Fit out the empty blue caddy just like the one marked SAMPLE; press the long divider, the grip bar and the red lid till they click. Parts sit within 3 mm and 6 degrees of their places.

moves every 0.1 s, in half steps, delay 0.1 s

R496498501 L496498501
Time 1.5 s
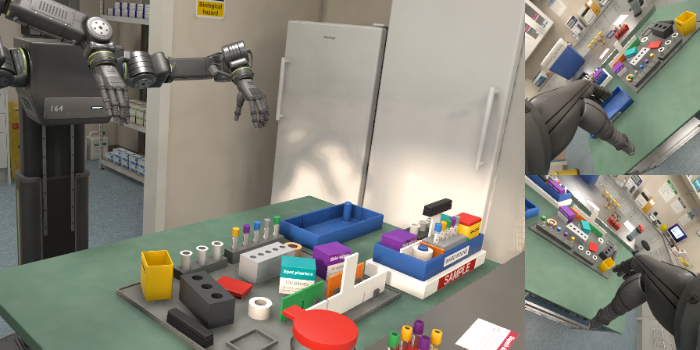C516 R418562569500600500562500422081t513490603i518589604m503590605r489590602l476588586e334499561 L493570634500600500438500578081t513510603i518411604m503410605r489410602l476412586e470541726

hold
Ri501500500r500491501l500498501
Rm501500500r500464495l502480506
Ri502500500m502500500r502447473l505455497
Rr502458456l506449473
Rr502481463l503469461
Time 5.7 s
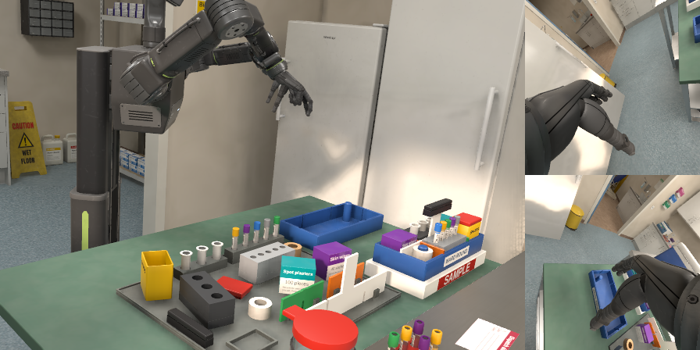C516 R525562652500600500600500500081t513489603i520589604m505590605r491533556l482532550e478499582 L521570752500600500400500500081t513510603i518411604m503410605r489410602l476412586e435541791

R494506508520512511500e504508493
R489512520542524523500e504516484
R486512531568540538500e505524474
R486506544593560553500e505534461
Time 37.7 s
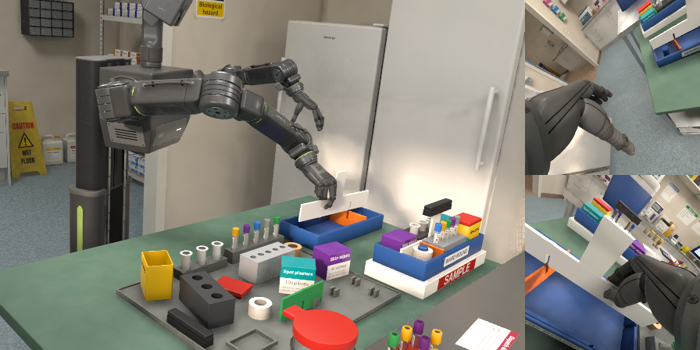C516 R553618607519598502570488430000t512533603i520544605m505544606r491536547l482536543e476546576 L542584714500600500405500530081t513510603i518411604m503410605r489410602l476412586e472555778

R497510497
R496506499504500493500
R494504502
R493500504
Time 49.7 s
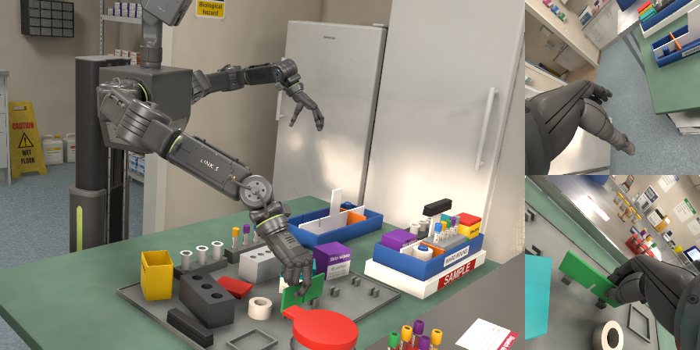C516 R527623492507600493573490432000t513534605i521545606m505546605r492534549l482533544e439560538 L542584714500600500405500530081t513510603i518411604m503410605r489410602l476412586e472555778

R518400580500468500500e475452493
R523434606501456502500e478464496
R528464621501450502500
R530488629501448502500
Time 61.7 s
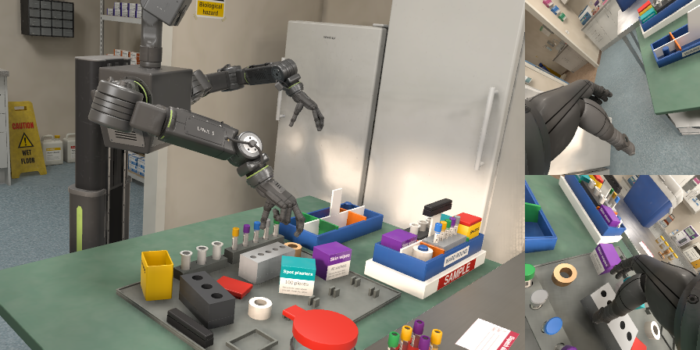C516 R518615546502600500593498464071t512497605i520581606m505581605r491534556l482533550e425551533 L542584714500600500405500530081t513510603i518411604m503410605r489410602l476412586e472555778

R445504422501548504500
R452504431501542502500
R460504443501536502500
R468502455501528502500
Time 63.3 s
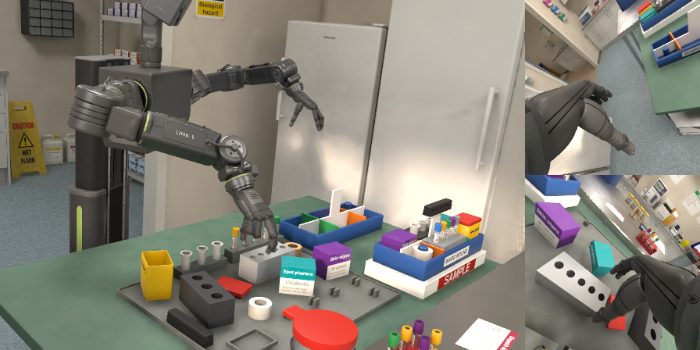C516 R506617528500600499573500431071t512497605i520581606m505581605r491534556l482533550e416554531 L542584714500600500405500530081t513510603i518411604m503410605r489410602l476412586e472555778

hold
hold
R497516503502500499500
R497534503
R497548503
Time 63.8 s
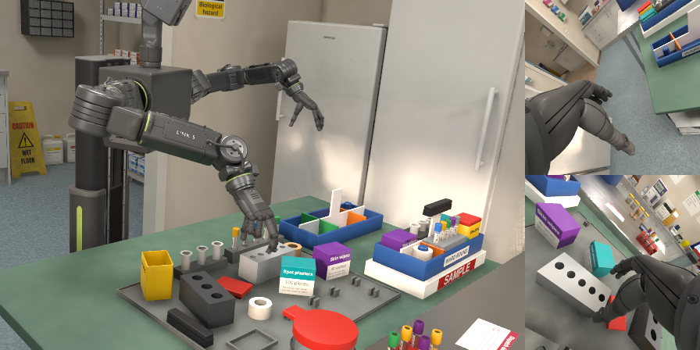C516 R507617528500600500573500431071t512497605i520581606m505581605r491534556l482533550e416554531 L542584714500600500405500530081t513510603i518411604m503410605r489410602l476412586e472555778

R497550503t500501500i500498500m500497500
R496542501t500503500i500496500m500495500
R498532501m500495500
R498520501t500503500i500496500m500495500
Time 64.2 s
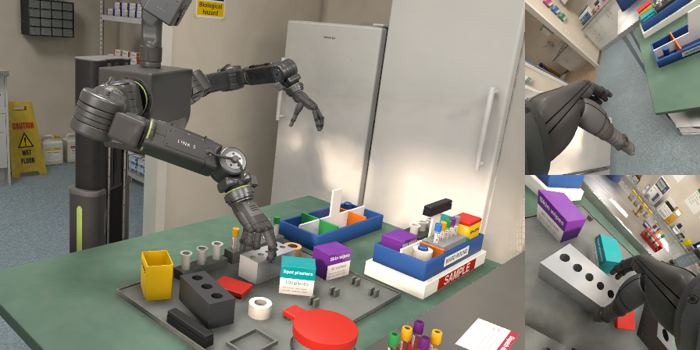C516 R506624528500600500573500431068t512498605i520579606m505578605r491534556l482533550e418556531 L542584714500600500405500530081t513510603i518411604m503410605r489410602l476412586e472555778

R498510501t500503500i500496500m500495500
Rm500495500
Rt500502500i500496500m500495500
Rt500503500m500495500
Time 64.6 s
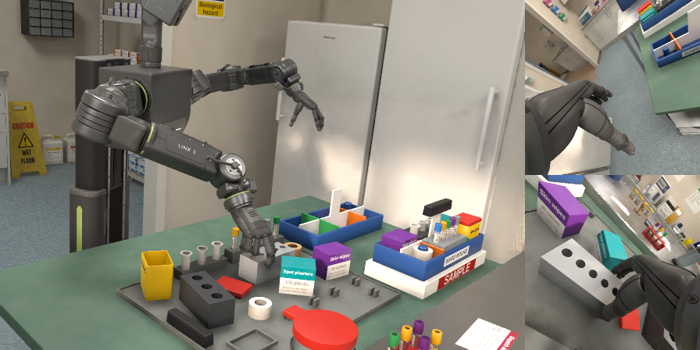C516 R506627528500600500573500431059t512502605i520574606m505572605r491534556l482533550e419557531 L542584714500600500405500530081t513510603i518411604m503410605r489410602l476412586e472555778

Ri500496500m500495500
Ri500496500m500499500
Rt500497500i500496500
Ri500496500m500501500
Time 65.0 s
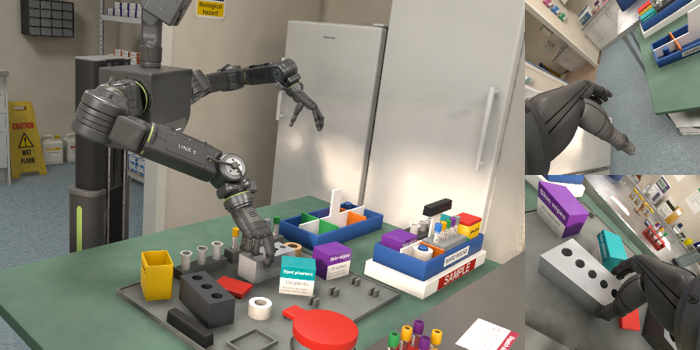C516 R506627528500600500573500431053t513503605i520570606m505569606r491534556l482533550e419557531 L542584714500600500405500530081t513510603i518411604m503410605r489410602l476412586e472555778

Rt500507500i500498500m500496499
Rt501524498i499491498m500489497r500500498l500500498
Rt502538493i498484497m500483495
R498494501t503539491i498481496m500481494r500500497
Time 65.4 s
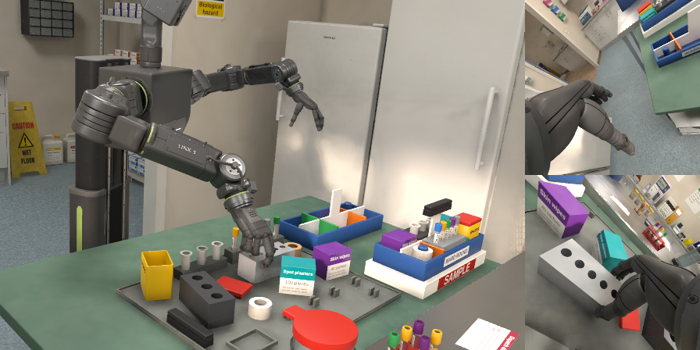C516 R506627528500600500573500431051t512504605i520568605m505567605r491534555l482533550e419557531 L542584714500600500405500530081t513510603i518411604m503410605r489410602l476412586e472555778

R499470502t503539491i499479496m499479494l501500498
R500440506r500500498
R508412527r500500498l501500498
R519394551t503540490r500500498l500500498
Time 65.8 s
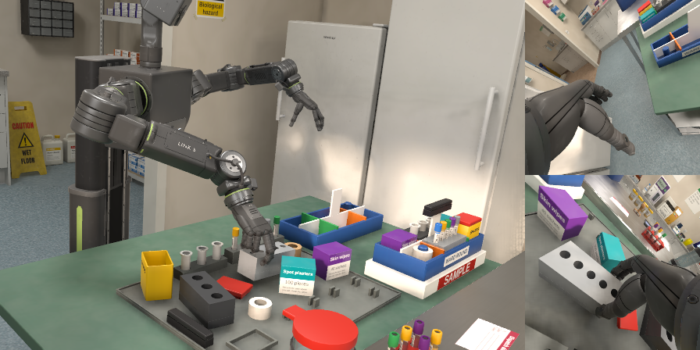C516 R507624529500600500573500431049t512505605i520567605m505566605r491534552l483533547e418556531 L542584714500600500405500530081t513510603i518411604m503410605r489410602l476412586e472555778

R532396578
R539404595501502502500m500481494r500500498l500500498
R541418601
R536430594e563458521
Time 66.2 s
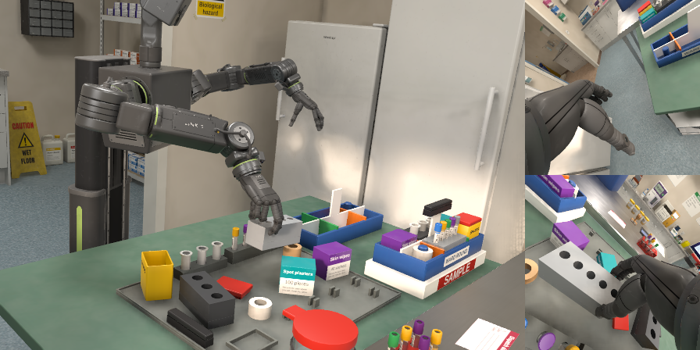C516 R510609538500600500573500431049t512505605i520567605m505566605r492534550l482533545e421551532 L542584714500600500405500530081t513510603i518411604m503410605r489410602l476412586e472555778

R530444581r500501498l500501499e556464521
R523456564e546464520
R515472542e532472516
hold
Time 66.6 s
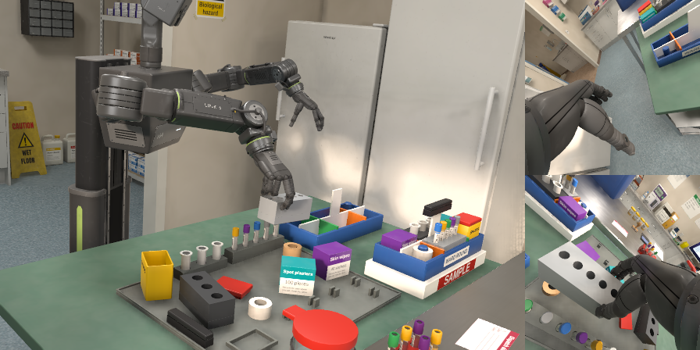C516 R516599552499600500572501431049t512505605i521567605m505566605r492534548l482534543e431545536 L542584714500600500405500530081t513510603i518411604m503410605r489410602l476412586e472555778

hold
hold
hold
hold
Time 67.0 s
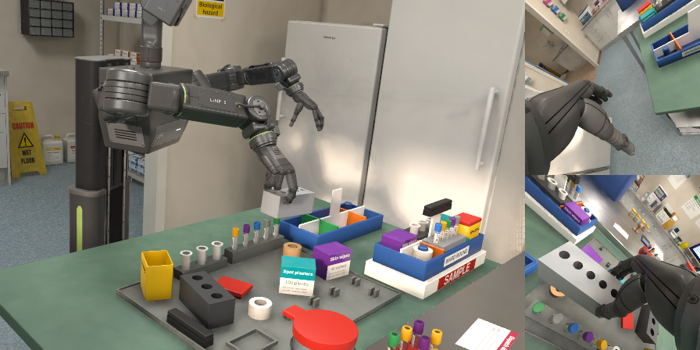C516 R517598554499600500572501431049t512505605i521567605m505566605r492534548l482534543e432543536 L542584714500600500405500530081t513510603i518411604m503410605r489410602l476412586e472555778

hold
B501504500
B503514500
Rt504540490r500501499l500501499 B505528501
B508542501
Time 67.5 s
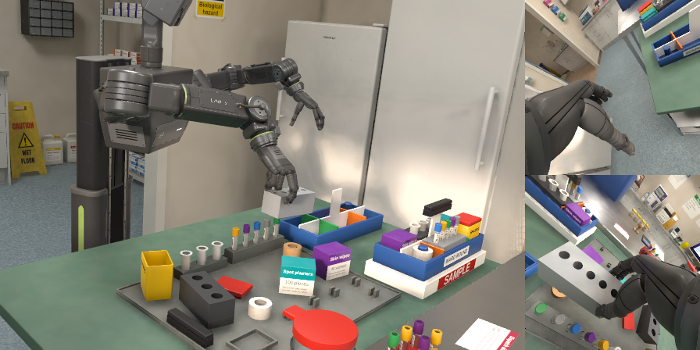C516 R518598555500600501572501431049t512505605i521567605m505566605r492535548l482534543e433543538 L543583716500600501405500530081t513510603i518411604m503410605r489410602l476412586e473555779

B510552502
B511557502
B511556502
B510551501
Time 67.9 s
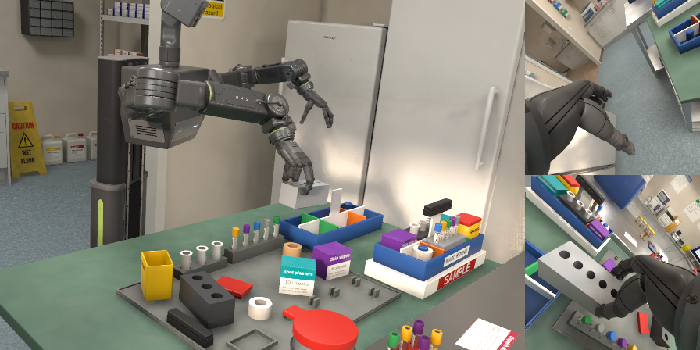C516 R531598580499600500573501431049t513505605i521567605m505566605r492535547l482535542e446543561 L556584740499600500404500529081t513510603i518411604m503410605r489410602l476412586e484555802

B508541501
B505527500
B502512500
hold
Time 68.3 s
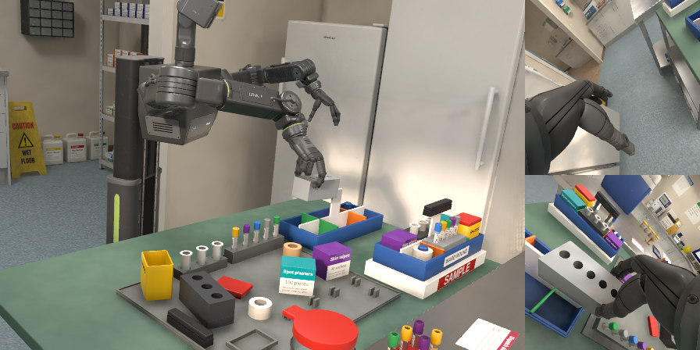C516 R537598591499600500573501431049t513505605i521567605m505566605r492535547l482535542e451544571 L561584752499600499404500529081t513510603i518411604m503410605r489410602l476412586e490555813

hold
hold
hold
hold
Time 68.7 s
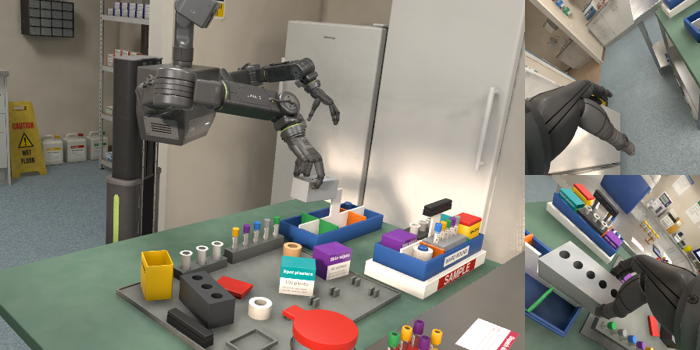C516 R536598589500600501573501431049t513505605i521567605m505566605r492535547l482535542e451543572 L560583750500600500404500529081t513510603i518411604m503410605r489410602l476412586e490555813

hold
hold
hold
hold
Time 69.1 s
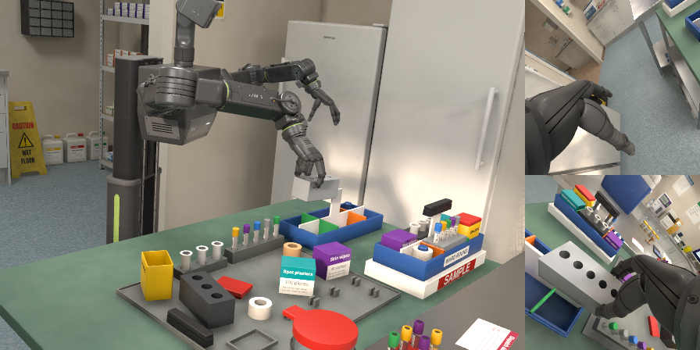C516 R537598590499600500573501431049t513505605i521567605m505566605r492535547l482535542e452543572 L561584751500600500404500529081t513510603i518411604m503410605r489410602l476412586e490555813

hold
hold
R501476510e507478508
R507452523501500498500e513462515
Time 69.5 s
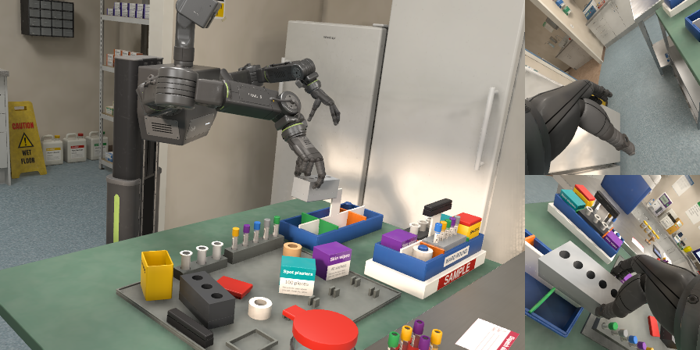C516 R537598590499600500573501431049t513505605i521567605m505566605r492535547l482535542e452543572 L561584751500600500404500529081t513510603i518411604m503410605r489410602l476412586e490555813

R519430551503500495500e528434531
R530422579505502494500e543420546
R539426601507502494500e557416558
R543442610507502494500e565432562
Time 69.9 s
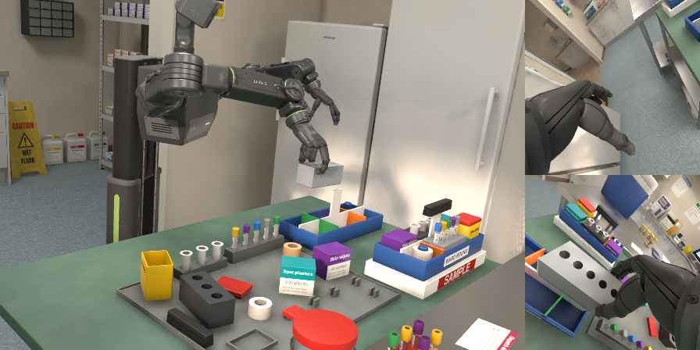C516 R540589598501600502572500431049t513505605i521567605m505566605r492535547l482535542e454536575 L561584750500600500404500529081t513510603i518411604m503410605r489410602l476412586e490555813

R539490601506502492500e565464551
R531542583507502494500e564498539
R520590552e554526521
R508616527503500497500e547544511
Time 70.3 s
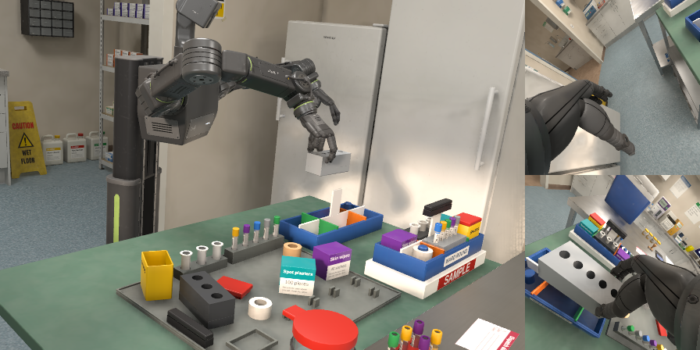C516 R546587613505600505572500430049t513505605i521567605m505566605r492535547l482535542e464528584 L561584751500600500404500529081t513510603i518411604m503410605r489410602l476412586e490555813

R501618510e538556501
R497610503e530560495
R496592501
R496572499
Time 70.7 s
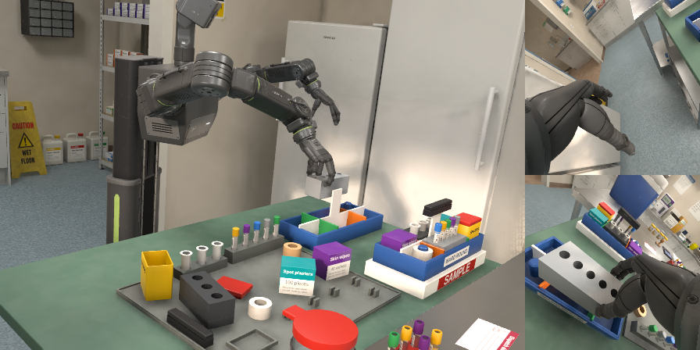C516 R547607615505600505572500430049t513505605i521567605m505566605r492535547l482535542e471537585 L561584751500600500404500529081t513510603i518411604m503410605r489410602l476412586e490555813

R496546499
Rt505539490i497480495r500501500
hold
hold
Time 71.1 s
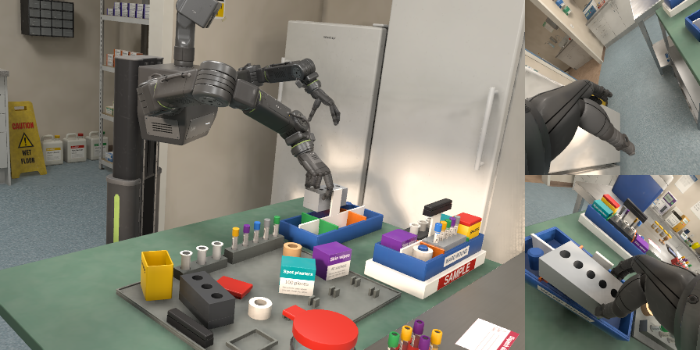C516 R547613615505600506572500430049t514505605i519567605m505566605r492536547l482535542e472540584 L561584751500600500404500529081t513510603i518411604m503410605r489410602l476412586e490555813

hold
Rt501539490
hold
hold
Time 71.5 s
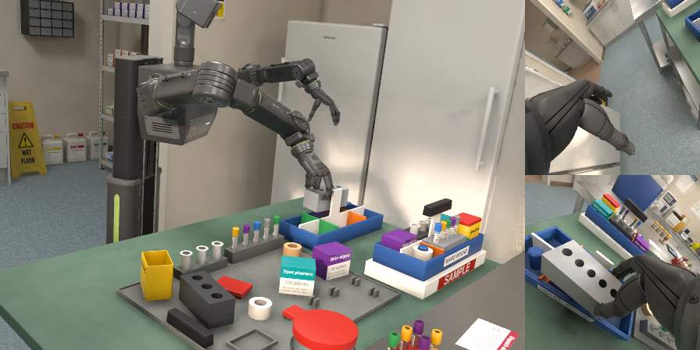C516 R547613615505600506572500430049t515505605i519567605m505566605r492536547l482535542e473540584 L561584751500600500404500529081t513510603i518411604m503410605r489410602l476412586e490555813

R497498497
Rt500539491m500482495
hold
R498498499
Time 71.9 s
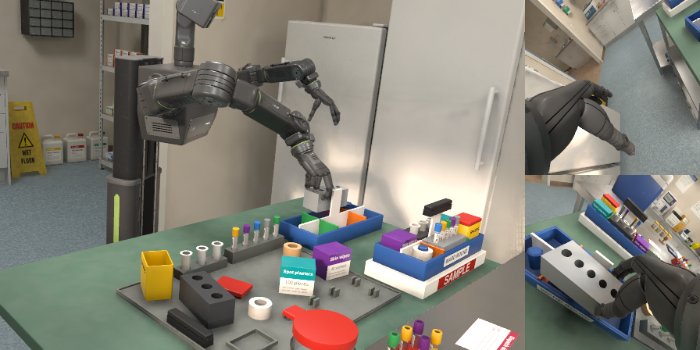C516 R547613615505600506572500430049t513505605i519567605m505566605r492536547l482535542e472541584 L561584751500600500404500529081t513510603i518411604m503410605r489410602l476412586e490555813

hold
hold
R499502496502498499500
R500504494503496497500
R502508491503492497500
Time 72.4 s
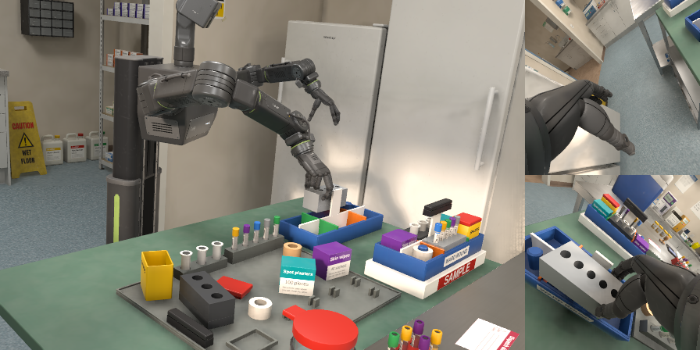C516 R547613615505600506572500431049t513505605i519567605m505566605r492536547l482535542e472541584 L561584751500600500404500529081t513510603i518411604m503410605r489410602l476412586e490555813

R503508491505492496500
R502510491
R500512494503496497500t501539490i500480496m500481494
R496510495
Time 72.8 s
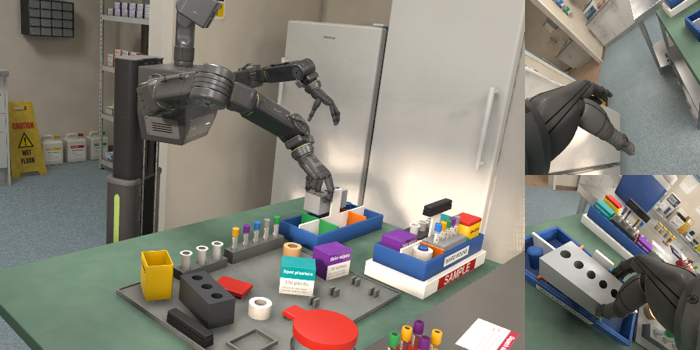C516 R548614614506599508574501433049t513505605i519567605m505566605r492536547l482535542e471542583 L561584751500600500404500529081t513510603i518411604m503410605r489410602l476412586e490555813

R494508495
R495506497498500501500
R498506499497500503500
R501506498t506540490i497482496
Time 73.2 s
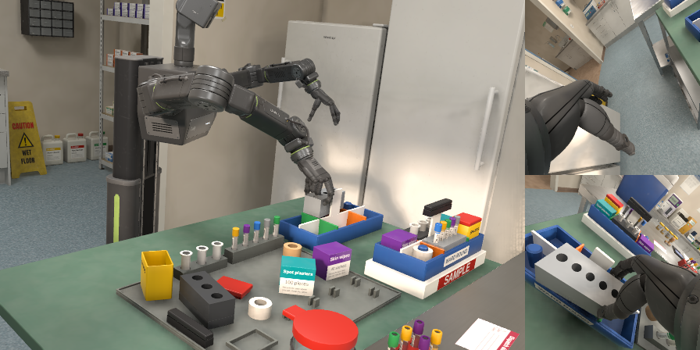C516 R548616613507599508575500434049t510505604i521566605m506566605r492536547l482535542e471543582 L561584751500600500404500529081t513510603i518411604m503410605r489410602l476412586e490555813

R505506496497500503500
R505510496497500503500
R501510498
R498514501
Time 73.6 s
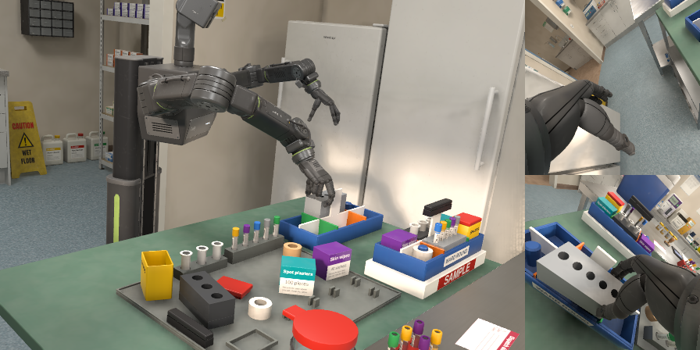C516 R548617613505600507575501434049t511505604i520566605m506566605r492536547l482535542e472543583 L561584751500600500404500529081t513510603i518411604m503410605r489410602l476412586e490555813

R498516501498500501500
R498514501
hold
hold
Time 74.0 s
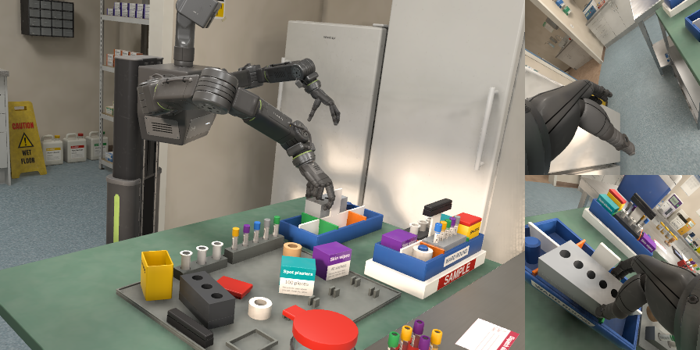C516 R549620613504600505575500434049t513505604i520567605m506566605r492536547l482535542e474545584 L561584751500600500404500529081t513510603i518411604m503410605r489410602l476412586e490555813

hold
hold
R496508499500502500500e506500505
R496518499500504500500e511506507
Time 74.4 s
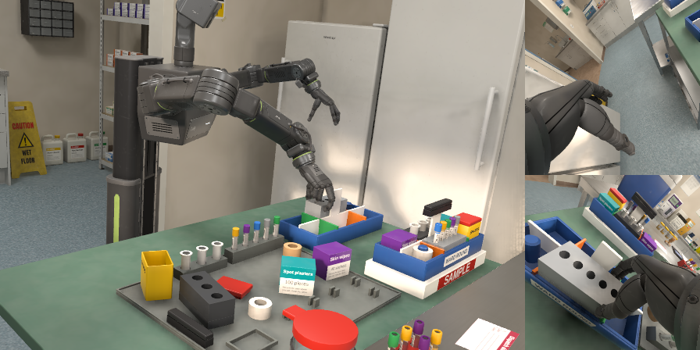C516 R549620613504600505575500434049t513505604i520566605m506566605r492536547l482535542e474545584 L561584751500600500404500529081t513510603i518411604m503410605r489410602l476412586e490555813

R496524499t504540490e511506507
R496522501t503531495i499485497m499485496e507508504
R496516499t501511500i500495500m500495499
Rt500499500i500501500m500501500
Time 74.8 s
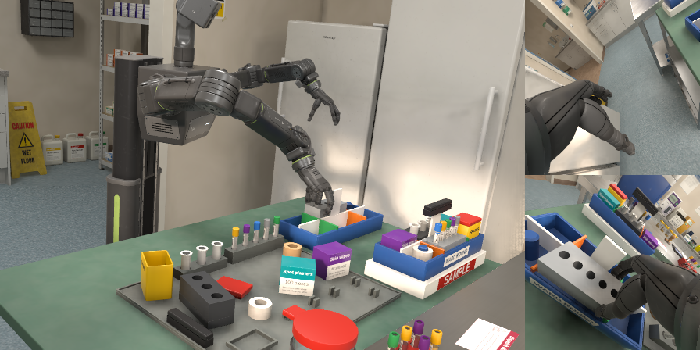C516 R548624613504600505574500432049t513505605i520567605m506566605r492536547l482535542e475546585 L561584751500600500404500529081t513510603i518411604m503410605r489410602l476412586e490555813

R498504499t500499500i500501500
Rt500499500i500502500m500502500
Rt500499500i500502500m500503501
Rt499497500i500505500m500507501r500499501l500500501
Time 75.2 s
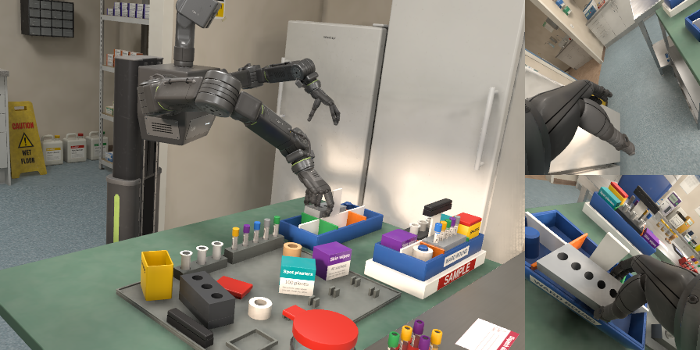C516 R548624613504600505574500432054t513501604i520568605m506567605r492536547l482535542e475546585 L561584751500600500404500529081t513510603i518411604m503410605r489410602l476412586e490555813

Rt500495500i500510500m500514501r500500503l501498502
Rt500498500m500516500r500499504l500499503
Rm499513500r500499502l501498503
Rt500502500m500502500r500498503l500499504
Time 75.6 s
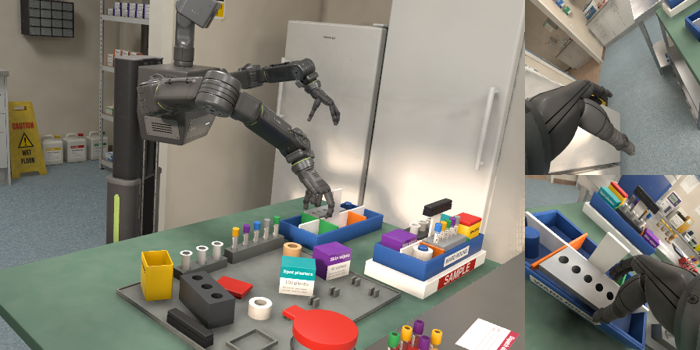C516 R548625613504600505574500432069t513498604i520578606m506581605r492535550l482534545e475546585 L561584751500600500404500529081t513510603i518411604m503410605r489410602l476412586e490555813

R496494499t500501500i500502500m500499500r500498503
R496472493500502500500m500498500l500500503
R492450479500506500500r500500502
R485444444500516500500
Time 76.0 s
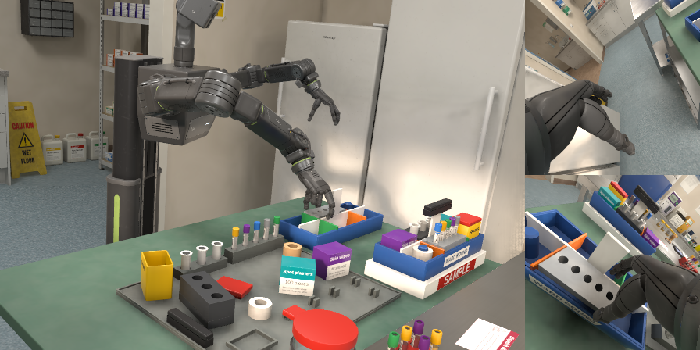C516 R548623612504600505573500432069t513499604i520580606m505581605r492533553l482533549e474545584 L561584751500600500404500529081t513510603i518411604m503410605r489410602l476412586e490555813

R478450406498524501500r500500501l500500501e452480471
R471468375498534501500r500500501e446490466
R468480359499538502500e448500467
R467490353499540502500e451508469
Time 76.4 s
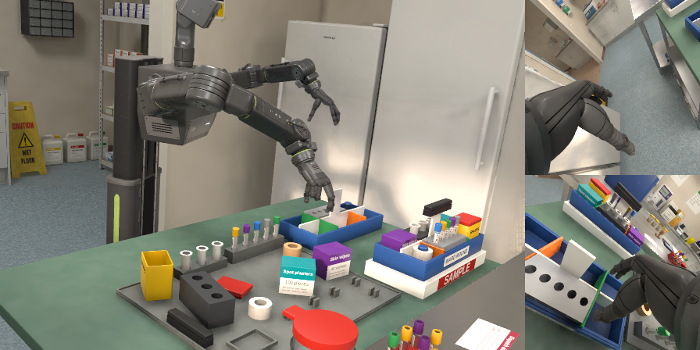C516 R546616602504600504566500425069t513499604i520581606m505581605r492533555l482533550e468543581 L561584751500600500404500529081t513510603i518411604m503410605r489410602l476412586e490556813

R468494351497540503500e455506474
R465496350497540503500e460510477
R465496350497540503500e465510481
R465496350499540502500e470512484
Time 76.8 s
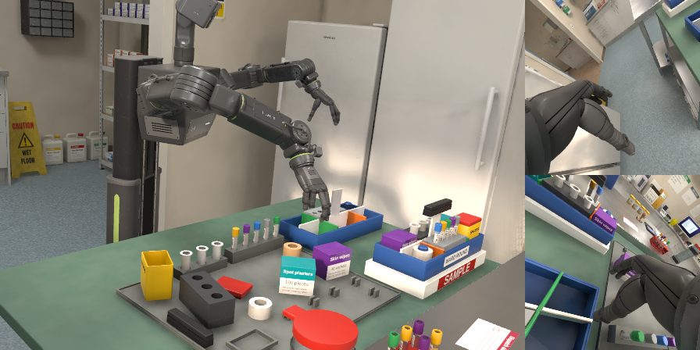C516 R541615576503600502547501412069t513499604i520581606m505581605r492533555l482533550e459544575 L561584751500600500404500529081t513510603i518411604m503410605r489410602l476412586e490555813

R465496350499542502500
R465496350497542503500e486526489
R466496352497540503500
R467496353497540503500
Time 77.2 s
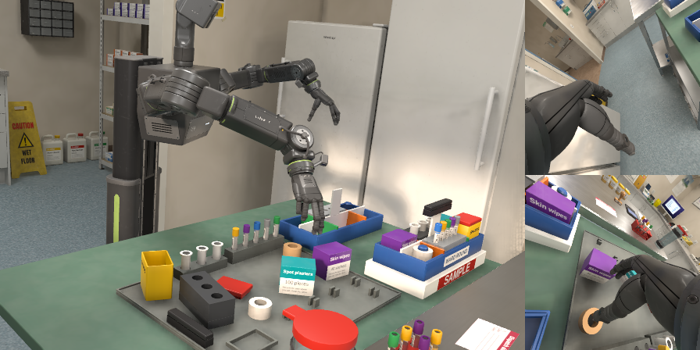C516 R537615556502600502529501404069t513499604i520581606m505581605r492533555l482533550e456546573 L561584750500600500404500529081t513510603i518411604m503410605r489410602l476412586e490555813

R468496357497538503500
R471496369498536501500
R473496383498532501500
R478496404498526501500
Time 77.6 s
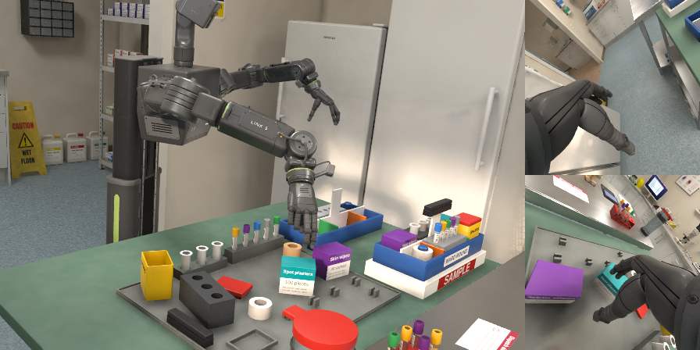C516 R532614532501600501507501400069t513499604i520581606m505581605r492533555l482533550e458551573 L561584750500600500404500529081t513510603i518411604m503410605r489410602l476412586e490555813

R481496424498522501500
R488496452
R493498475498508501500
hold
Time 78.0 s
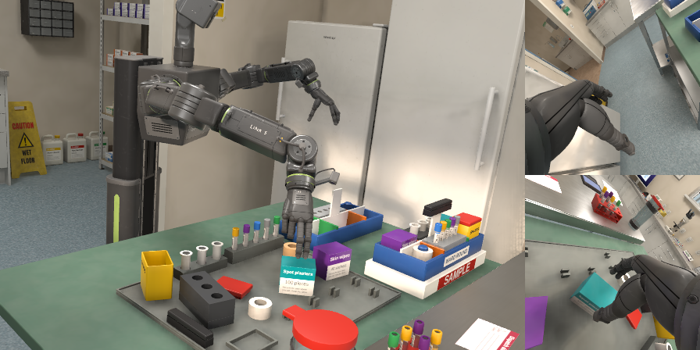C516 R530614520501600501496501400069t513499604i520581606m505581605r492533555l482533550e462554575 L561584750500600500404500529081t513510603i518411604m503410605r489410602l476412586e490555813

hold
hold
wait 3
R499498502
hold
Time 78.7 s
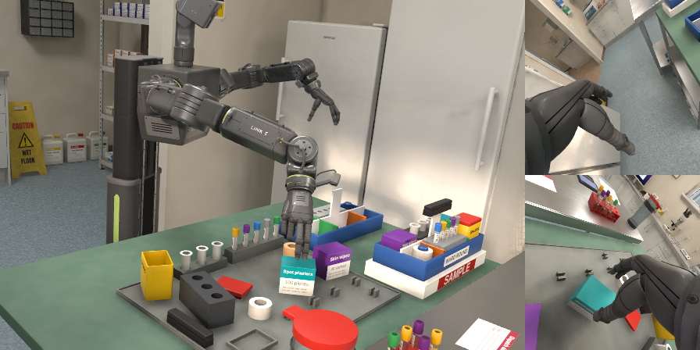C516 R530614519500600500495500400069t513499604i520581606m505581605r492533555l482533550e462554575 L561584750500600500404500529081t513510603i518411604m503410605r489410602l476412586e490555813

hold
R497516503
R497534503
R497546503
R496548501t500503500i500498500m500497500
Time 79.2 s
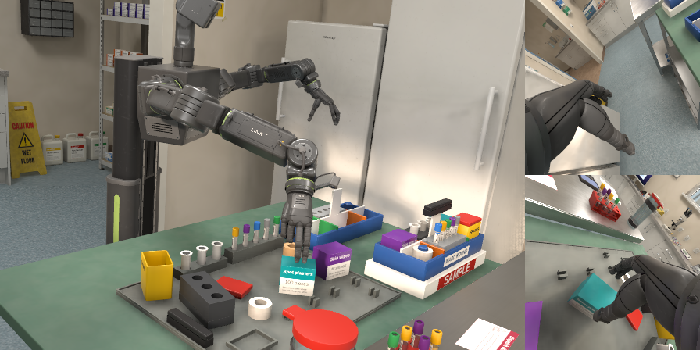C516 R529617520500600500495500400069t513499604i520581606m505581605r492533555l482533550e463555575 L561584750500600500404500529081t513510603i518411604m503410605r489410602l476412586e490555813

R496542501t500505500i500496500m500495500
R496532501t500505500m500495500
Rt500505500i500496500m500495500
Rt500505500i500496500m500495500
